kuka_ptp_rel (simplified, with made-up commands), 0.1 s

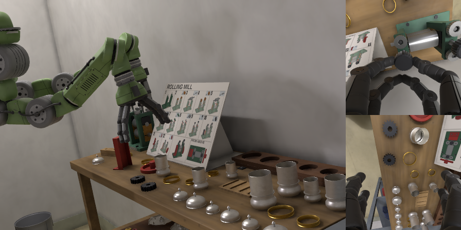R joints 45 -24 94 56 118 150 73, 380 -500 183, 14 -15 -98, 99 1 14, 126, tips 18 -74 147, 18 74 147, -18 74 147, -18 -74 147. L joints -23 40 39 40 60 -149 -21, 627 -35 202, 10 -3 -99, 26 96 0, 24, tips 18 20 145, 18 -20 146, -18 -6 145, -18 3 145. Torso joints 693. Base. Camera -193 -1706 430, 48 86 -16, 84 -51 -17

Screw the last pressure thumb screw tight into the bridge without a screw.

R: PTP_REL {A1 0.00, A2 -0.05, A3 -0.59, A4 0.47, A5 0.30, A6 -0.37, A7 0.31}
L: PTP_REL {A1 0.18, A2 0.16, A3 -0.90, A4 0.58, A5 1.79, A6 -0.47, A7 -11.27}
L: GRIP(9.3)
SET_torso({t1 2.6})
